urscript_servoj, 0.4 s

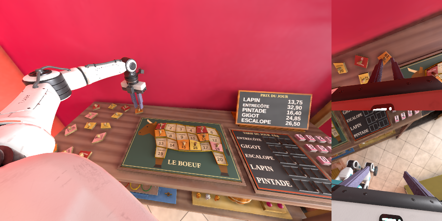R joints -5 115 31 109 -57 103 -149, 335 -382 269, 0 0 -100, 0 -100 0, 128. L joints 93 68 -94 71 90 -85 20, 505 528 53, 7 2 -100, 28 -96 1, 28. Torso joints 265. Base. Head 36 38. Camera 140 51 467, 64 46 -62, 59 -81 0
servoj([-0.0815, 2.0073, 0.5364, 1.9083, -0.9986, 1.8022, -2.5959]) # right
rq_move(0) # right
servoj([1.6210, 1.1827, -1.6417, 1.2392, 1.5776, -1.4828, 0.3417]) # left
rq_move(198) # left
set_torso([0.265])
set_base([0.000, 0.000, 0.0000])
set_head([0.6276, 0.6630])

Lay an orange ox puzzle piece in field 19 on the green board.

servoj([1.6120, 1.1743, -1.6402, 1.2055, 1.5722, -1.4711, 0.3558]) # left
set_base([0.000, 0.000, -0.0001])
set_head([0.6256, 0.6630])
